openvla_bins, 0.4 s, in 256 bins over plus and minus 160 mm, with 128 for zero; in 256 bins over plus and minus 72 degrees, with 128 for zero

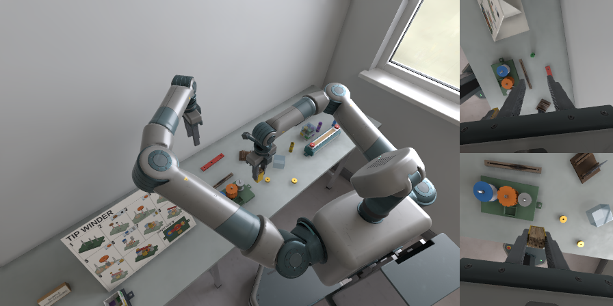R 129 96 1081, 1 64 77, 76 -51 41, 35. L -154 -62 1024, 1 64 77, -54 -64 54, 50. Base. Camera 1077, -1 -63 -77

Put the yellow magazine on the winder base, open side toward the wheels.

79 168 133 128 130 130 56 128 128 128 128 128 128 100 128 128 128
